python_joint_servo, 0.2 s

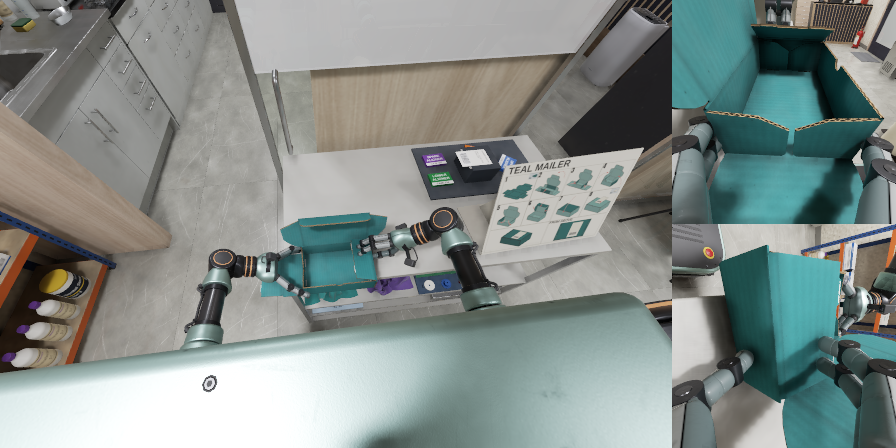R joints -4 16 93 68 -88 -90, 394 -144 67, 1 79 -61, 1 61 79, 62, tips 0 -39 145, 12 41 146, -12 40 146. L joints -2 5 76 72 -85 -16, 381 56 30, -1 -92 -39, -100 1 -1, 126, tips 0 81 142, 12 -67 149, -12 -66 148. Torso joints 830. Base. Head -7 60. Camera 117 -9 754, 49 -6 -87, -12 -99 0
right.servo_j([-0.078, 0.275, 1.618, 1.188, -1.530, -1.577])
right.gripper.move(0.062)
right.move_thumb(0.000, -0.039, 0.145)
right.move_index(0.012, 0.041, 0.146)
right.move_middle(-0.012, 0.040, 0.146)
left.servo_j([-0.038, 0.081, 1.323, 1.263, -1.486, -0.284])
left.gripper.move(0.126)
left.move_thumb(0.000, 0.081, 0.142)
left.move_index(0.012, -0.067, 0.149)
left.move_middle(-0.012, -0.066, 0.148)
torso.move(0.830)
base.move(0.000, 0.000, 0.000)
head.move(-0.121, 1.052)

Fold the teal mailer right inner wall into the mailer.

right.servo_j([-0.083, 0.220, 1.652, 1.027, -1.542, -1.552])
right.gripper.move(0.055)
right.move_thumb(0.000, -0.034, 0.145)
right.move_index(0.012, 0.037, 0.146)
right.move_middle(-0.012, 0.036, 0.146)
left.servo_j([-0.034, 0.078, 1.319, 1.254, -1.490, -0.275])
left.gripper.move(0.116)
left.move_thumb(0.000, 0.058, 0.150)
left.move_index(0.012, -0.048, 0.153)
left.move_middle(-0.012, -0.040, 0.152)
